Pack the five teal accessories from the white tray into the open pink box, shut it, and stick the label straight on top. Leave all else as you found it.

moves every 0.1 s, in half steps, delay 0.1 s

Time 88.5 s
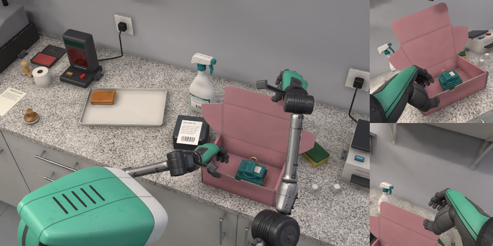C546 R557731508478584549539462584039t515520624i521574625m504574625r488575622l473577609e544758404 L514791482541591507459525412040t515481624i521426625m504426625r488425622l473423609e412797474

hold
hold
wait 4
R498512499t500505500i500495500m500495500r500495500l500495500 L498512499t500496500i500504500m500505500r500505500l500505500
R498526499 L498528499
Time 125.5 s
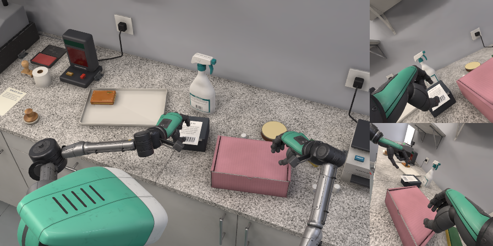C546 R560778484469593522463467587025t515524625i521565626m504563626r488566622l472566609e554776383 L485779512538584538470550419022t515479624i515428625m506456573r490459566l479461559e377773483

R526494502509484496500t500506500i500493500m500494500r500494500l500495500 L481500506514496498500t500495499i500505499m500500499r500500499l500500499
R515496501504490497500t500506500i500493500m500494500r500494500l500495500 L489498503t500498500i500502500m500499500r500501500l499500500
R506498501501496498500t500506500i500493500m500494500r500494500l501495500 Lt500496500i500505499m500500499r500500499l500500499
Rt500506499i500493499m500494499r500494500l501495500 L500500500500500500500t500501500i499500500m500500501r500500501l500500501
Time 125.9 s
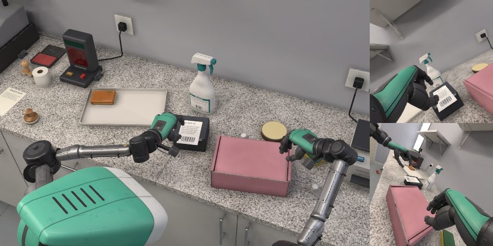C546 R565776484469592523453464580010t515531625i521557626m504556626r488559622l472560609e553771389 L481779514538580546473557423017t515476624i515431625m506456573r490460566l478461559e372774482

Rt500506499i500494499r500494500l500495500 Lt499500500i499500500
Rt500505500r500495500l500495500 Lt500501500i500499500
Rm500499500 B502494505
Rt500504500 B507482517
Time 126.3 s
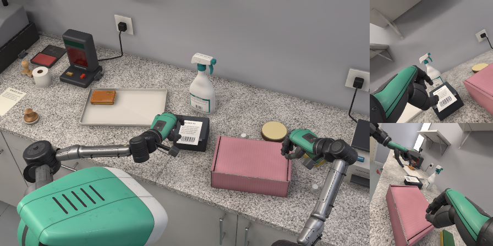C546 R565776484469592523453464581000t515538624i521551625m504551625r488552622l472554609e553770390 L481779514538580546473557423017t515476624i515431625m506457574r490460567l478461560e372774482

R504500497t500505500 B513467531
Rt500504499i500498500m500499500 B517457539
Rt500505498i500497499 B518455540
B515462535
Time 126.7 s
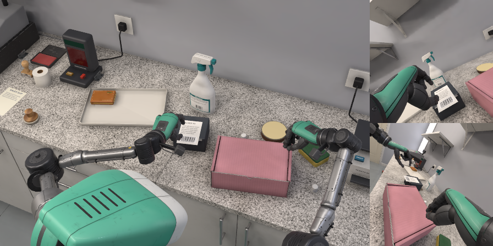C546 R569776493467592520446464576000t515540625i521552626m504550625r488551622l472553609e564771396 L483779515534580549480557420017t515476624i515431625m506457574r490460567l478461560e377774474

B510475524
hold
hold
hold
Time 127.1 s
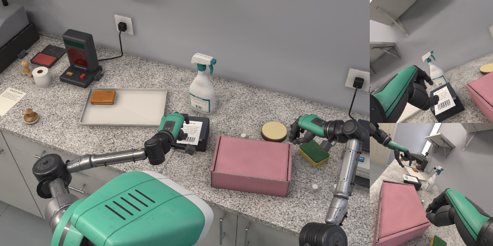C546 R573777499465592518442464573000t515541624i521551626m504550625r488551622l472553609e574771403 L486779516530581551485557419017t515476624i515431625m506457574r490460567l478461560e382774467

hold
hold
hold
hold
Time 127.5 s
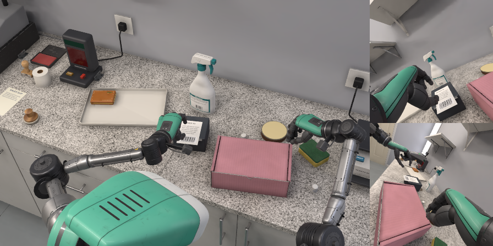C546 R572777498466592518442464573000t515541624i521551626m504550625r488551622l472553609e574771403 L485779515531580551485557419017t515476624i515431625m506457574r490460567l478461560e381774467

hold
hold
hold
L503518504
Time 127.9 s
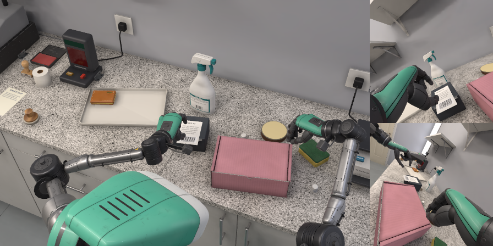C546 R571776498466592518441464573000t515541624i521551626m504550625r488551622l472553609e574771403 L484779515531580551485557419017t515476624i515431625m506457574r490460567l478461560e382774467

L503538508
L502552510
L501556512
L501558512
